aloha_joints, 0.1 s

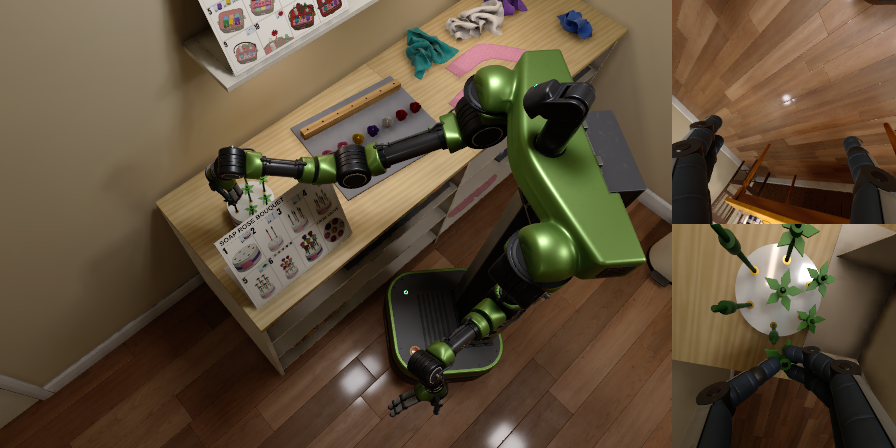R joints -2 59 50 -20 -79 -145, 806 -222 1031, -5 4 -100, -83 55 7, 4, tips 0 -12 142, 12 9 145, -12 9 145. L joints 33 -23 126 -28 -108 -34, 282 427 804, 33 34 -88, -94 6 -33, 126, tips 0 75 145, 12 -74 147, -12 -74 147. Torso joints 605. Base. Camera 546 596 2367, -4 -46 -88, -100 8 1
[0.580, -0.407, 2.195, -0.487, -1.890, -0.586, 1.00, 0.000, 0.075, 0.145, 0.012, -0.074, 0.147, -0.012, -0.074, 0.147, -0.042, 1.028, 0.873, -0.357, -1.376, -2.539, 0.03, 0.000, -0.012, 0.142, 0.012, 0.009, 0.145, -0.012, 0.009, 0.145, 0.605, 0.000, 0.000, 0.000]

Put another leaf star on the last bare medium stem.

[0.579, -0.407, 2.195, -0.487, -1.890, -0.586, 1.00, 0.000, 0.075, 0.145, 0.012, -0.074, 0.147, -0.012, -0.074, 0.147, -0.033, 1.026, 0.871, -0.353, -1.370, -2.546, 0.00, 0.000, 0.002, 0.135, 0.012, -0.004, 0.139, -0.012, -0.004, 0.139, 0.605, 0.000, 0.000, 0.000]
